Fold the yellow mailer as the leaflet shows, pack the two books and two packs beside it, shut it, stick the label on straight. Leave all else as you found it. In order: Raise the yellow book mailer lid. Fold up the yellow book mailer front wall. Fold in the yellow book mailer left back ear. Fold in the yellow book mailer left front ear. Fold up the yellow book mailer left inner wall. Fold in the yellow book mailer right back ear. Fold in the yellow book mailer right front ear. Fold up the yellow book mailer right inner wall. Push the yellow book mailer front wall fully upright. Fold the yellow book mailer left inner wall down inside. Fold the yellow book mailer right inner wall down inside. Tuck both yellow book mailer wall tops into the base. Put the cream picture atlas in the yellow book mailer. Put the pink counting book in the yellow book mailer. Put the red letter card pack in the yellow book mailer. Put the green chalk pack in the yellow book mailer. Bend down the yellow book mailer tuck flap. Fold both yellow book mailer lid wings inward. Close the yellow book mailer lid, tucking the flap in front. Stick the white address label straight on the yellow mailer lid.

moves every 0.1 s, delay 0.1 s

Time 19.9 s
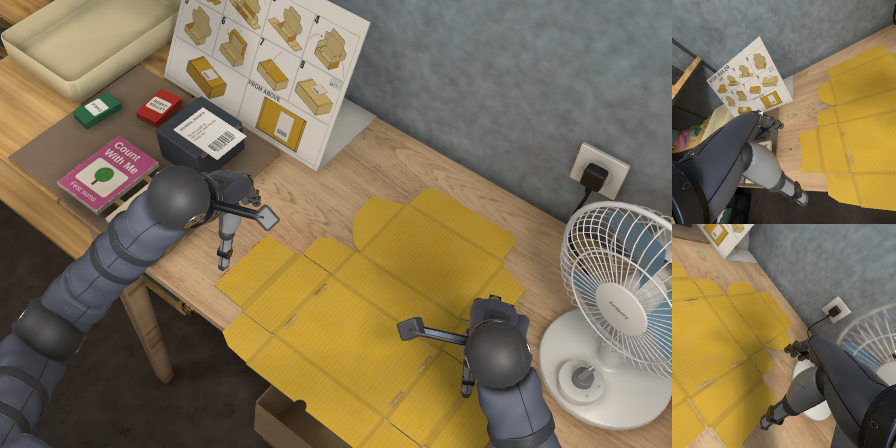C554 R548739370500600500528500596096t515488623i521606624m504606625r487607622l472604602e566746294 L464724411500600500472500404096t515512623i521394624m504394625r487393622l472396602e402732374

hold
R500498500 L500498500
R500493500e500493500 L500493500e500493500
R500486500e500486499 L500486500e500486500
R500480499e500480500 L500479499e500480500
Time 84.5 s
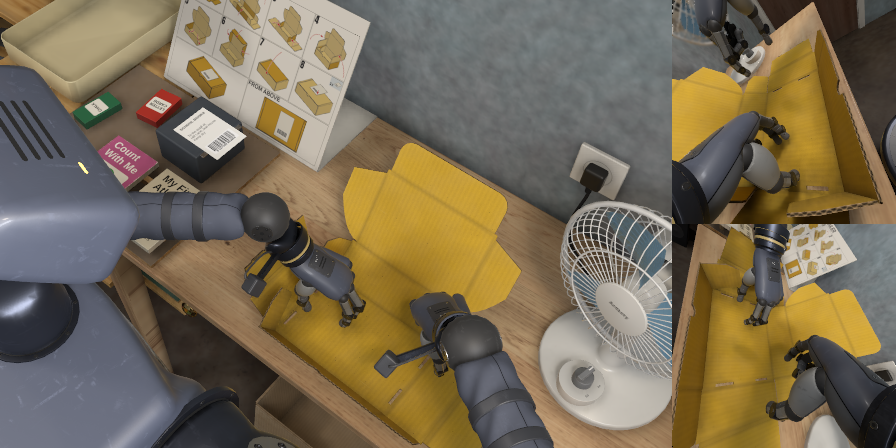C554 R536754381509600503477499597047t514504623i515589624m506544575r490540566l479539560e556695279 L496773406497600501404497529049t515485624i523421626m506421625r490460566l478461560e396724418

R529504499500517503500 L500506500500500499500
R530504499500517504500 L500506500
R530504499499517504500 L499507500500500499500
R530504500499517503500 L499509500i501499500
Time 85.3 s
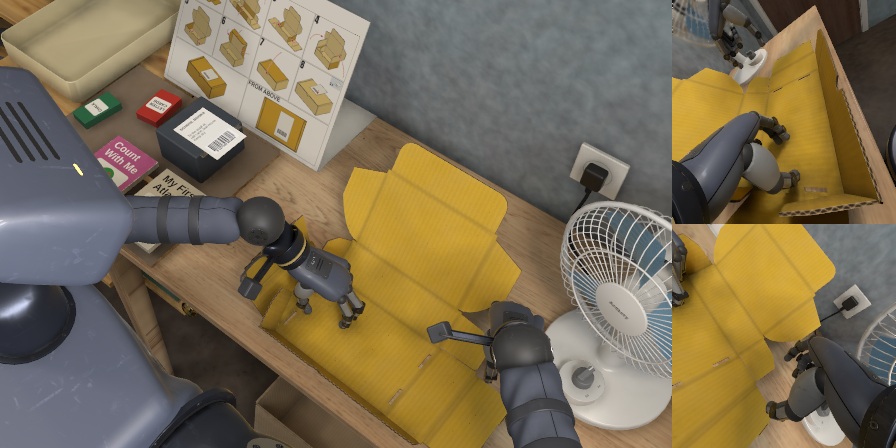C554 R559757380499600500525500597047t514504623i515589624m506544575r490540566l479539560e555696277 L496775406501600500404501529049t515486624i524422625m507421625r490460566l478461560e394725417

Lt500500501
Li500496500
hold
R502501502
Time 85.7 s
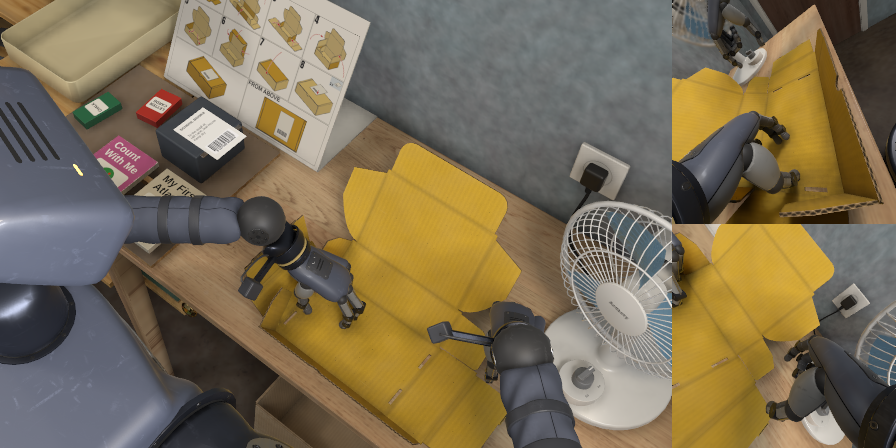C554 R559757380500600500525500597047t514504623i515589624m506544575r490540566l479539560e555696277 L496775406500600500404500529050t515485624i524421625m506421625r490460566l478461560e395725417

hold
R501501502 Lm500499501
hold
Li500499501
hold
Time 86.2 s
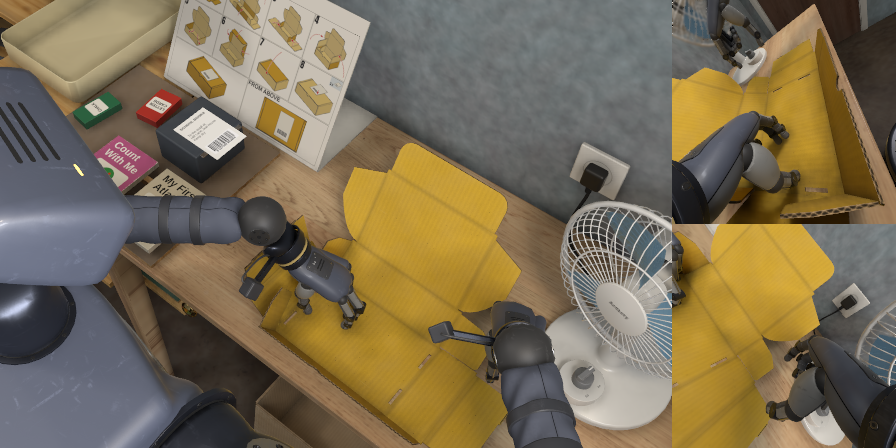C554 R559757380500600500525500597047t514504623i515589624m506544575r490540566l479539560e555696277 L496775406500600501404500529051t515486624i524419625m506421625r490460566l478461560e395725417

R502502504497503502500
R504505509492507505500
R506508513489510507500 Li499500500
R506510515489511508500 Li500501500
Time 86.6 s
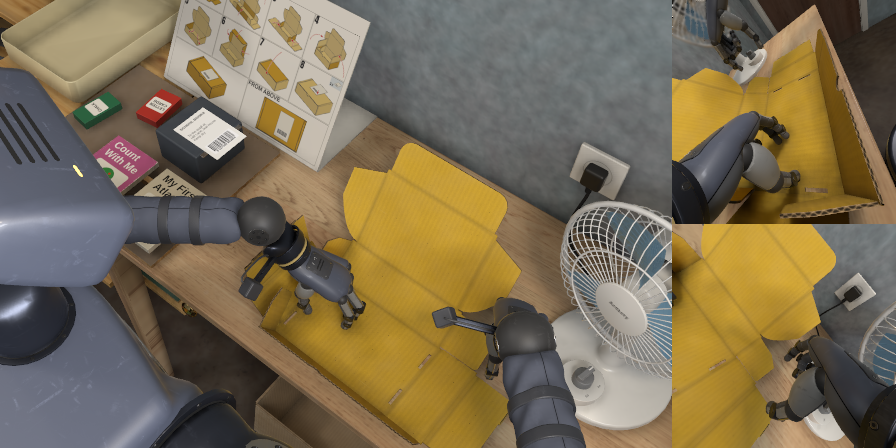C554 R560758382495600493532508594047t514504623i515589624m506544575r490540566l479539560e555697281 L496775406501600500404501529051t515486625i524419626m506421625r490460566l478461560e395725417

R503517512491508506500
R499529506494504503500 Lt499500500
R492528498 Lm501498501
R484513492501499499500 Li499502500
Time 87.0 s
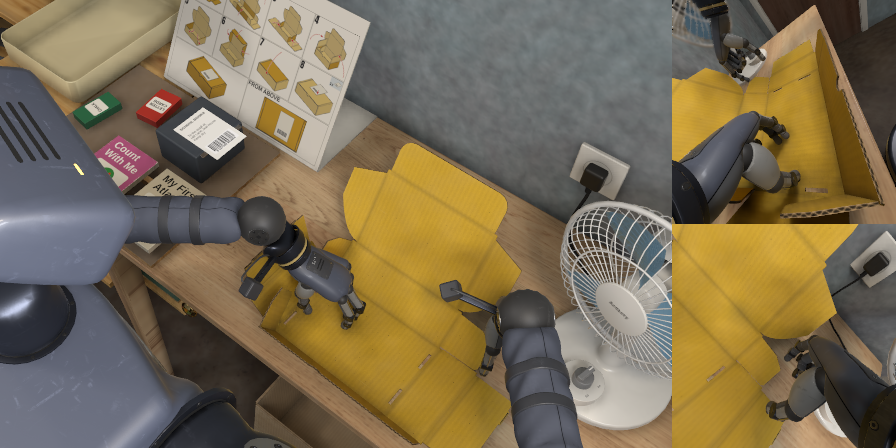C554 R560768385486597483540522589047t514504623i515589624m506544575r490540566l479539560e554701292 L496775406501600500404501529051t515486624i524420626m506421625r490460566l478461560e395725417

R480496490504497498500
R481485490506495496500 Lt499499500
R479481493508493495500 Lm500497500
R476483499508492495500i501499500
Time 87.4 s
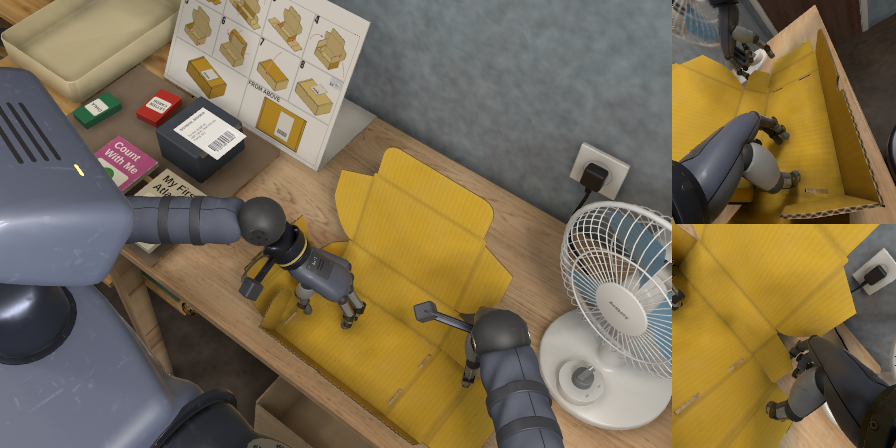C554 R552765381491599489536513592047t514504623i514590624m506544575r490540566l479539560e553702285 L496775406501600500404501529051t515487624i523420626m507421625r490460566l478461560e395725417

R475488505507493495500
R475495511506494496500 Lt500498501
R475502515505495497500t501500500i502499500
R476508518e495512516 Li501502499
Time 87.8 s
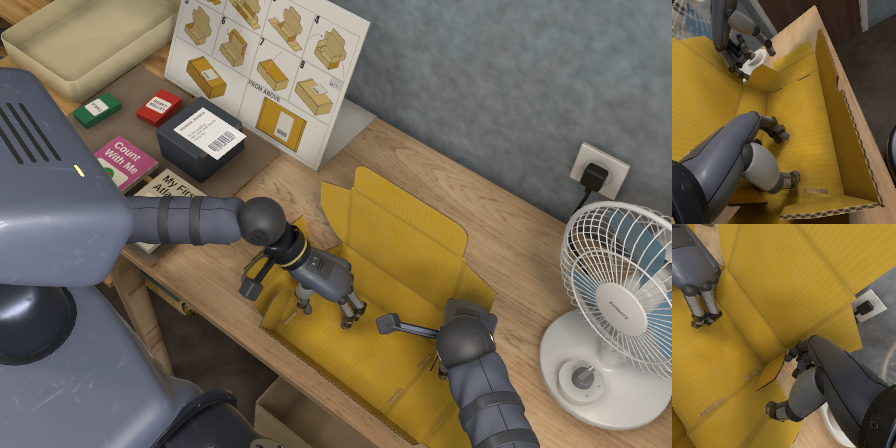C554 R541760383499600499528501596047t514504623i514589624m506544575r490540566l479539560e552702281 L496775406501600500404501529052t515486625i523420626m507419625r490460566l478461560e395725417

R479512520 Lt500498500m500501500
R487514520
R492515518 Lt500498500i500499501
R495515517i500501500 Lm500502501
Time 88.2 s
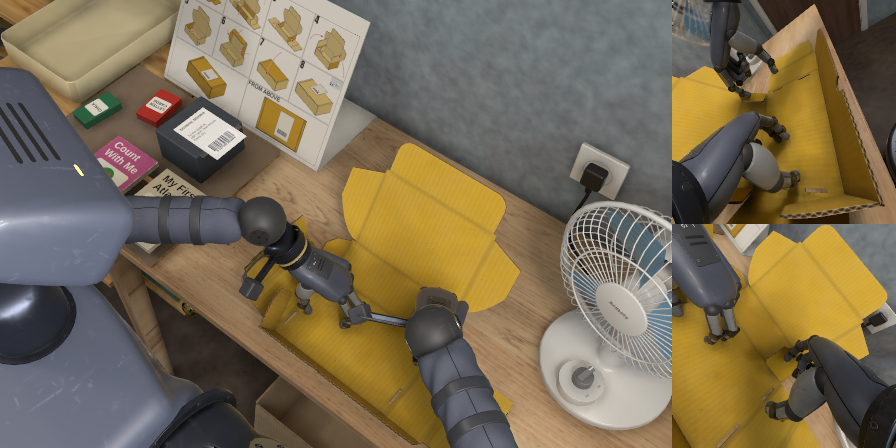C554 R533765391500600500526500597047t515504623i516588624m506544575r490540566l479539560e550708289 L496775406500600501404500529051t515486625i524422625m507419625r490460566l478461560e395725417

R492508516
R486496514i500502500 Li500499500m499503500
R491482511 Li500498500
R507470509
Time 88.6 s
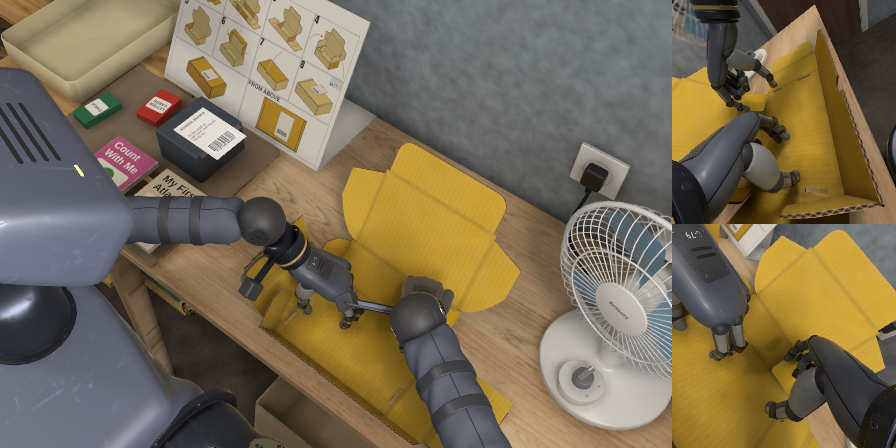C554 R529766397500600500526500597047t515504623i516589624m506544575r490540566l479539560e547712296 L496775406501600500404501529050t515486625i524422625m506419625r490460566l478461560e395725417

R514472507i499500500 Lt500498500m500502500
R509487504
hold
R501501501 Li499498500
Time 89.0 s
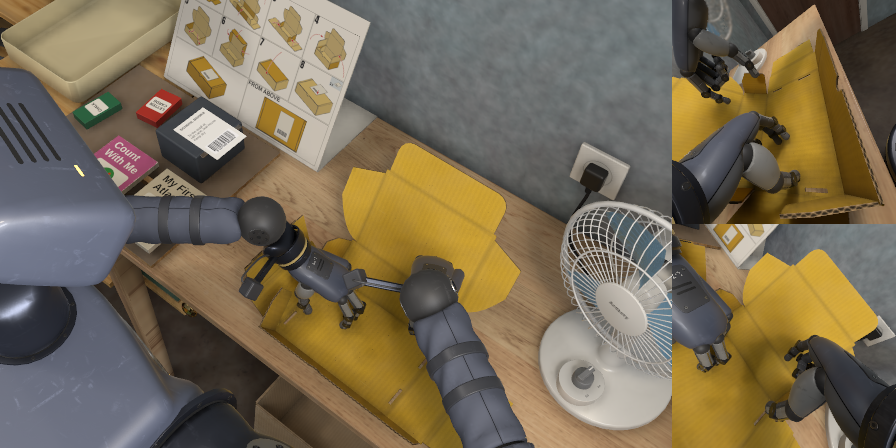C554 R532757399500600500526500597047t515504623i515590624m506544575r490540566l479539560e550708298 L496775406500600500404500529050t515486624i524422625m506421625r490460566l478461560e395725417

hold
hold
Li500498500
R500501499
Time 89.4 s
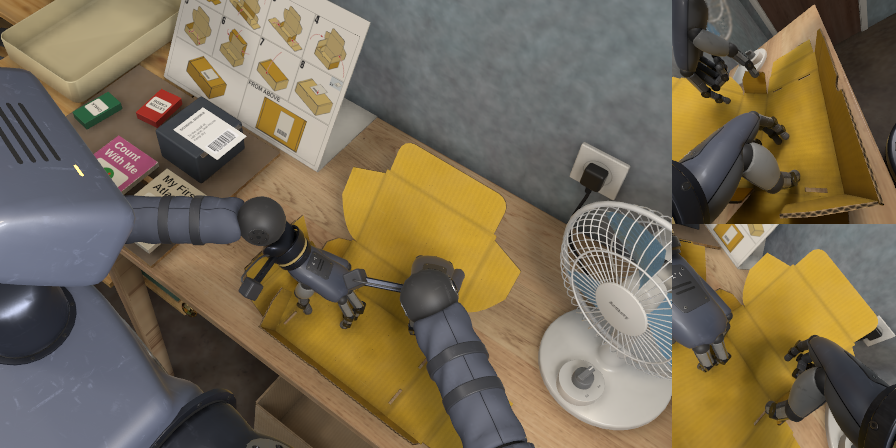C554 R532757399500600500526500597047t515504623i515590624m506544575r490540566l479539560e550708298 L496775406500600500404500529050t515486624i523421625m506421625r490460566l478461560e395725417

R499501482
R497501462 Lm501501500
R496500451
R496500450e505483454
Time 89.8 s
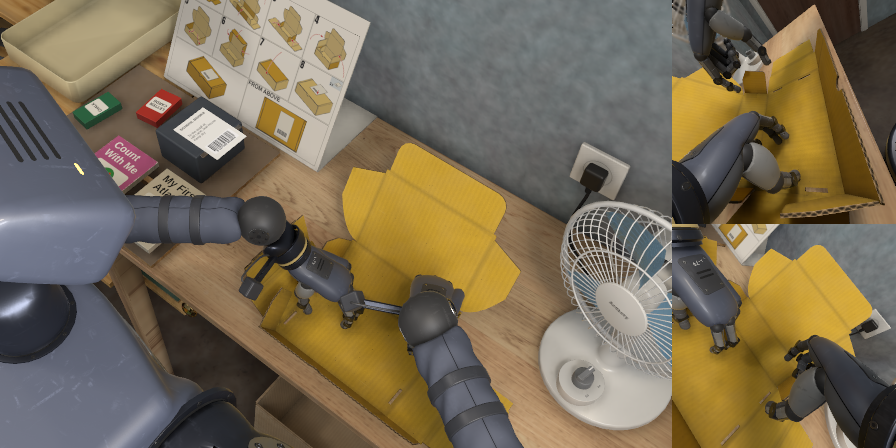C554 R531757388500600501526499597047t515504623i515590624m506544575r490540566l479539560e550707290 L496775406500600500404500529050t515486624i523420625m506421625r490460566l478461560e395725417

R496501451 Lm500500501
R496501452
R495504452 Li501500500
R493510456
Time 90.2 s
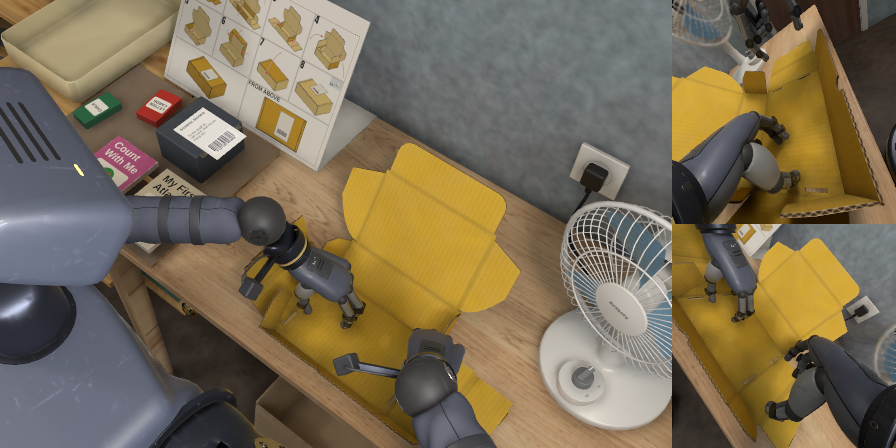C554 R529756366500600501526499597047t515504623i515590624m506544575r490540566l479539560e551699269 L496775406501600500404500529050t515486624i523420625m507421625r490460566l478461560e395725417

R492520472
R493528492 Lt500497500
R499522510
R506509521 Li500500501m500499501
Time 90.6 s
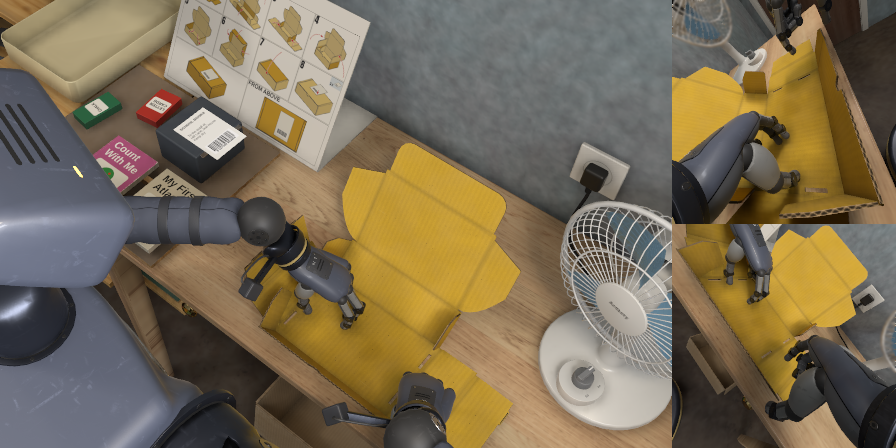C554 R526765356500600501526499597047t515504623i515590624m506544575r490540566l479539560e549696259 L496775406501600501404500529050t515486624i524420625m507422625r490460566l478461560e395725417

R509497525 Li499501501
R509490526t497500500
R505488527t497501500 Lm499498500
R499489528
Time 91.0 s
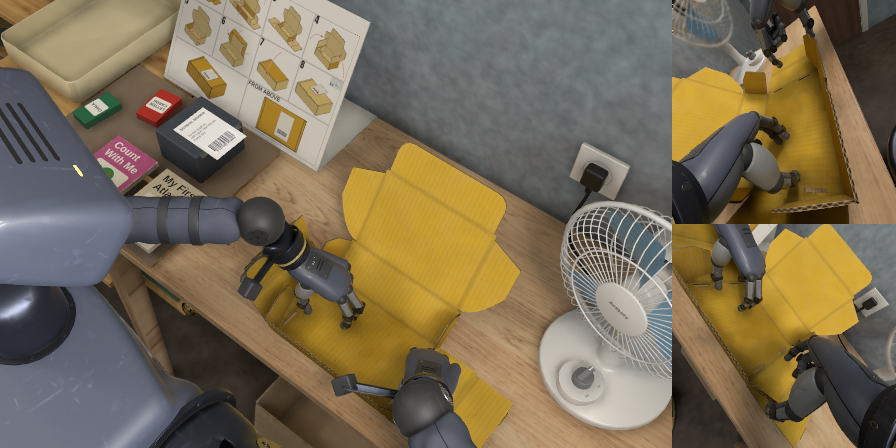C554 R529763366500600500526500597048t513503623i515590624m506544575r490540566l479539560e549701266 L496775406501600500404501529050t515486624i524420626m506422626r490460566l478461560e395725417

R493493528e501511527 Lm500498500
R487496526
R481501522t502502500 Li500501499
R478506518
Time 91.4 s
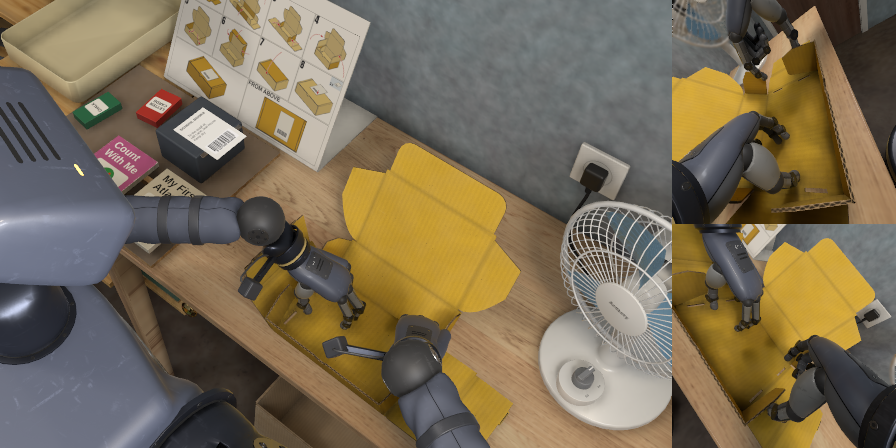C554 R525761377500600500526500597048t511503623i515590624m506544575r490540566l479539560e550706278 L496775406501600500404501529051t515486624i524420626m506420625r490460566l478461560e394725417

R477510513t503502500 Lm500501500
R477512508 Lt500497501
R478511503t503501499
R481509501 Li500499500
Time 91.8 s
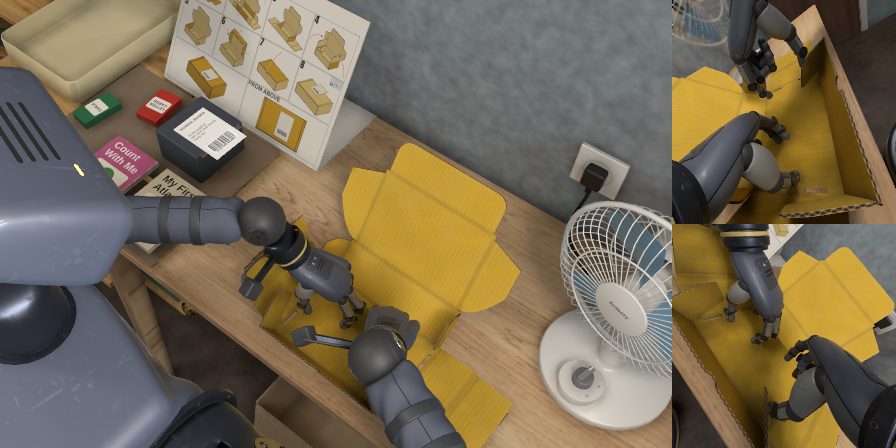C554 R514765382500600500526500597046t512505623i515590624m506544575r490540566l479539560e545713285 L496775406500600501404500529050t515486624i524421625m506420625r490460566l478461560e395725417

R483502508t501500500 Lm500501500
R487493516t501499500 Lt500497500
R496478512t502499500e504496516
R504467501t500499500
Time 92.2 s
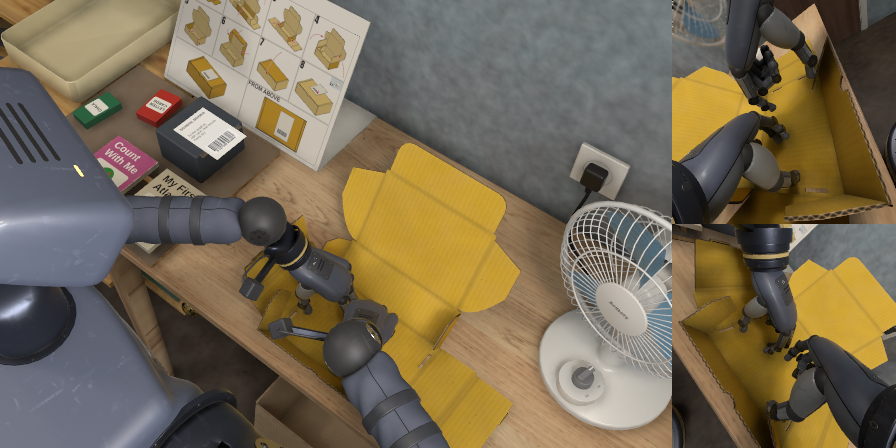C554 R508763386500600500526500597046t514506623i515590624m506544575r490540566l479539560e541718290 L496775406500600501404500529050t515486625i524421625m506420625r490460566l478461560e395725417

R506475497t500499501 Lm500502501
Rt500499501
R501500501
Lm500501500
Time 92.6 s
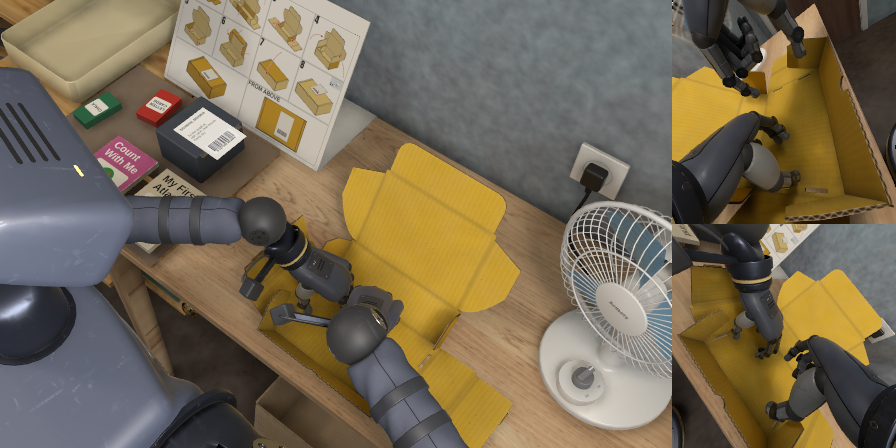C554 R509755385500600501526499597047t514504623i515590624m506544575r490540566l479539560e545714292 L496775406500600501404500529050t515486625i524421625m506421625r490460566l478461560e395725417

hold
Lt500497499
hold
R502500501t500500499i500499498
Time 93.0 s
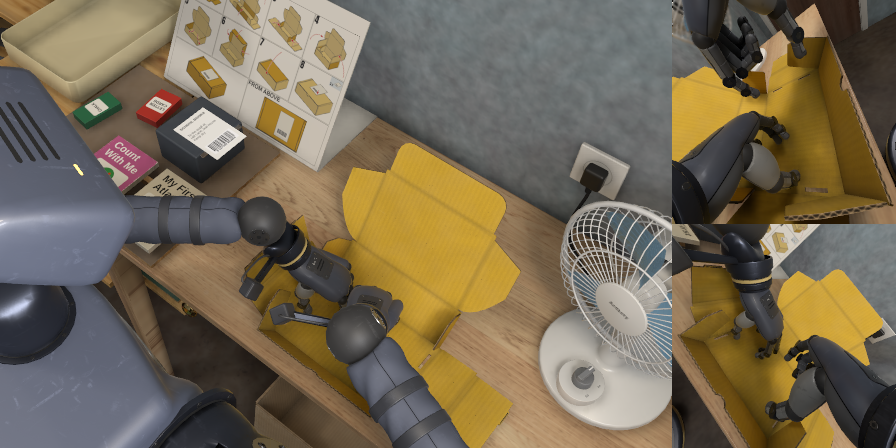C554 R509755385500600500526500597048t515504623i515590624m506544575r490540566l479539560e545714292 L496775406500600501404500529050t515486624i524421625m506420625r490460566l478461560e395725417

R514500495501497499500t500504494i500495492
R531500486502493497500t500505493 Li500500501
R541500481503490496500t500504493i500496492
R544500481503490496500t500505491i500496493 Lt499496501
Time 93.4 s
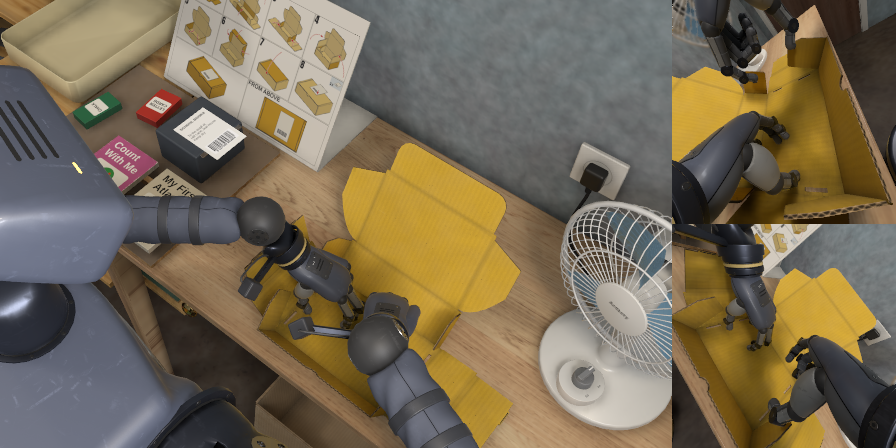C554 R518754381503600503519497598040t515509617i515584616m506544575r490540566l479539560e548710286 L496775406501600500404501529050t515486624i524421625m506420625r490460566l478461560e395725417

R544500481503490495500t500506498i500495499m500500499r500500499l500500499
R543499481503490495500t500501498i500499499r500501500l500500499
R543500482503490496500t500503499i500497499
R543500482503490496500t501509497i502492497m500500498r500501498l500501498 Lm500499500
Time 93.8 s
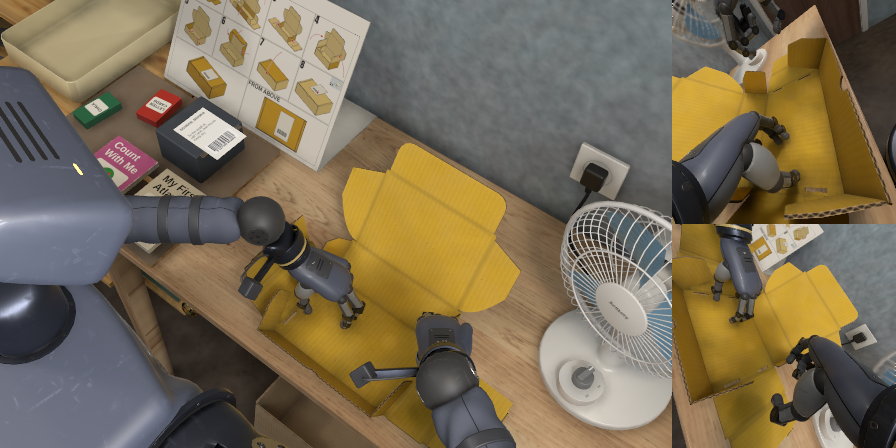C554 R537754372510599508503491600033t515513612i515580612m506544574r490540566l479539559e553696270 L496775406501600500404501529049t515485624i524420626m506422625r490460566l478461560e395725417

R542504481503491496500t500499499i500501499m500500499r500500499l500500499
R540511482503491496500m500500501r500499501l500500501
R532523486502493497500t500495499i499505500
R522536490501496498500
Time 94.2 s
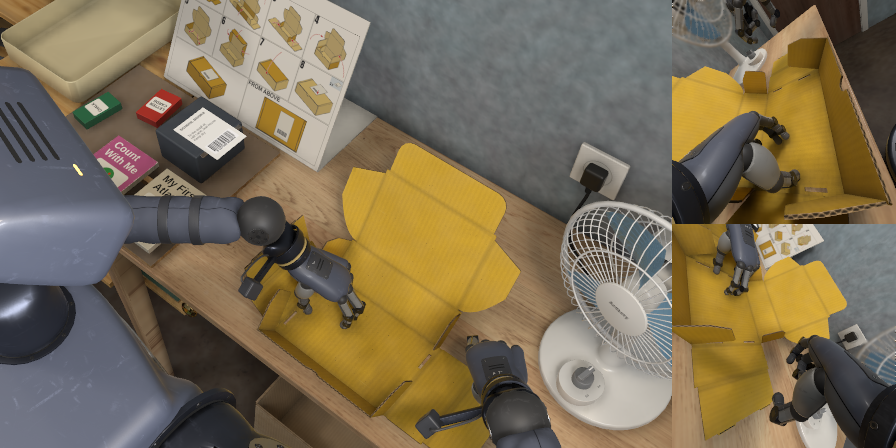C554 R554757364514598515488487598033t515514611i515579611m506544574r490540566l479539559e554684260 L496775406501600500404500529050t515485625i524421626m506421625r490460566l478461560e395725417

R514544493
R509546495e500514511
R504535497 Lt500497500
R502518500 Li501500499
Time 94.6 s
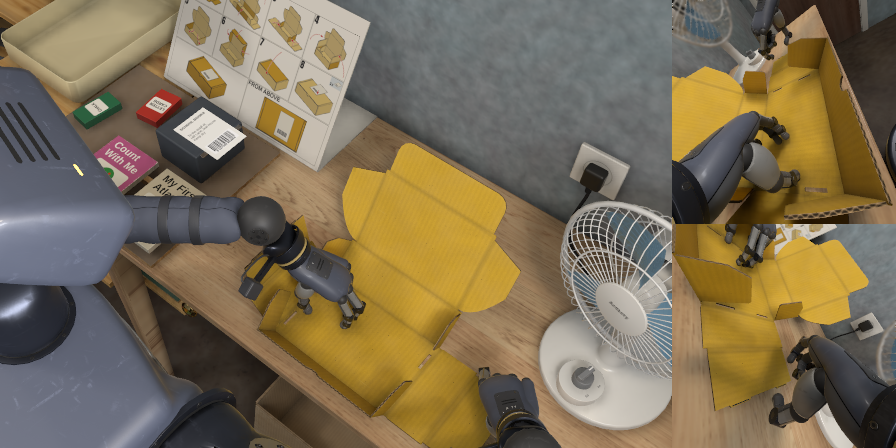C554 R560775361515598515486487598034t515513610i515580611m506544574r490540566l479539559e554688263 L496775406501600500404500529050t515485625i524421626m506421625r490460566l478461560e395725417

R501509501
R500507501
R499505502
R497504504 Li499500500
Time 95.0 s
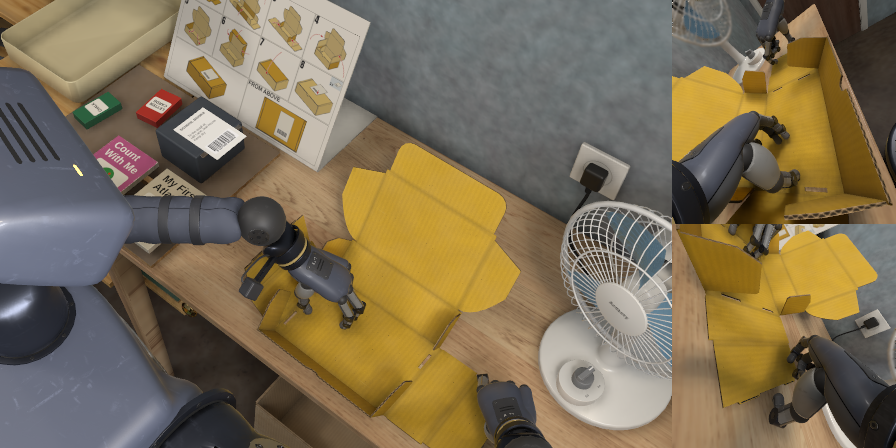C554 R560778361515598516486487598033t515513609i515580611m506544574r490540566l479539559e554690264 L496775406500600501404500529050t515485624i524421625m506420625r490460566l478461560e395725417

R495503506 Li499500501
R494503506
R493503506 Lt500498500
R493503506
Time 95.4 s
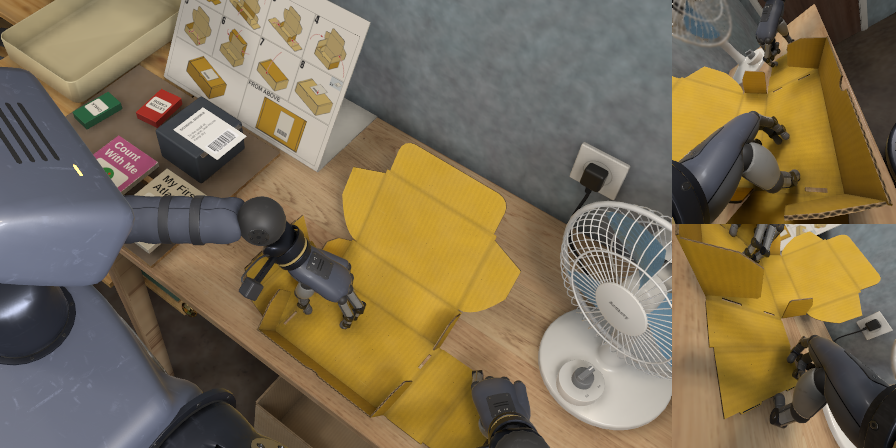C554 R558779362516598515486487598033t514514609i515580611m506544574r490540566l479539559e553692265 L496775406500600501404500529049t515485624i524421625m506421625r490460566l478461560e395725417

R495501506t503500501
R496497505t505500501
R496493504t506501500
R496488504
